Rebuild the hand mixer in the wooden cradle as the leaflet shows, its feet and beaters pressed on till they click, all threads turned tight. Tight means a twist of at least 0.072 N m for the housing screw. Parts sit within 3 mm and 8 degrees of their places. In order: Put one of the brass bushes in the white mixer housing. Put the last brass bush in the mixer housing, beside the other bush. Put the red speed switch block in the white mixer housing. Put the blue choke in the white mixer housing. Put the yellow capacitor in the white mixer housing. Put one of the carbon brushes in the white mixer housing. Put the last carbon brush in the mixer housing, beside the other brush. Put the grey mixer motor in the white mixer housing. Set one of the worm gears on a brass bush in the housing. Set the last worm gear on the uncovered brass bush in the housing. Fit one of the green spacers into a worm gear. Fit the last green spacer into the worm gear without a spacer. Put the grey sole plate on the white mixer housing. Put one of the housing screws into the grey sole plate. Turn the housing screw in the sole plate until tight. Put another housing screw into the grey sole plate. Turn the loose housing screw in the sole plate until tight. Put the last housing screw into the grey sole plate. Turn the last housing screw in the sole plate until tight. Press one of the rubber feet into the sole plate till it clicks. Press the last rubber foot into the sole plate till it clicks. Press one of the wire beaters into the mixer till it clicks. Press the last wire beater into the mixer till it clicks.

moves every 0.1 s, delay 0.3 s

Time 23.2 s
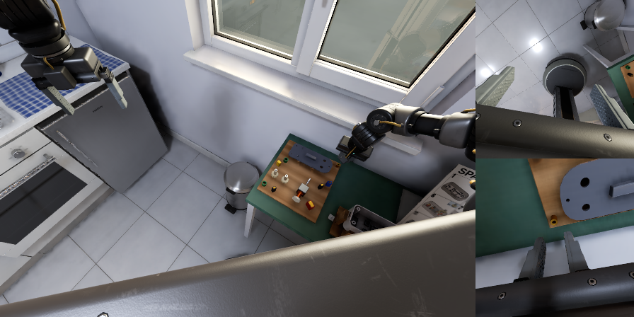C556 R616681365513597520417500556028e631576308 L417583338500600500598500517110e383501287

hold
hold
hold
hold
R501500499
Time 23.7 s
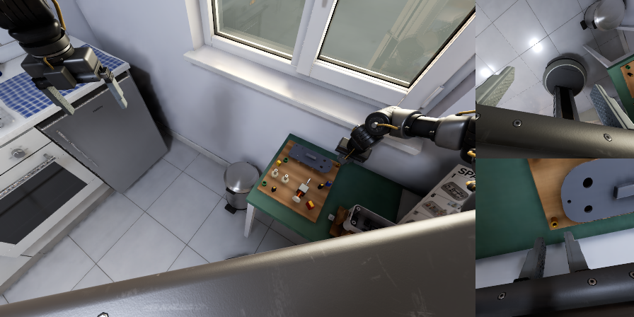C556 R616682365513597520417500556028e631576309 L417583338500600500598500517110e384501287

hold
hold
hold
R500507501500500500495
R500515503
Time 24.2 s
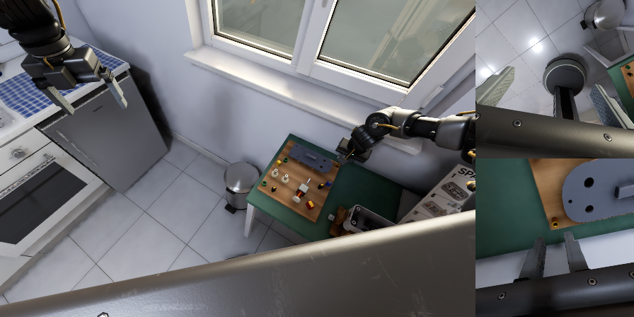C556 R616682365513597520417500556028e631576308 L417583338500600500598500517110e384501287

R501526505e486514508
R503531506
R503527505
R502518503
R500508502
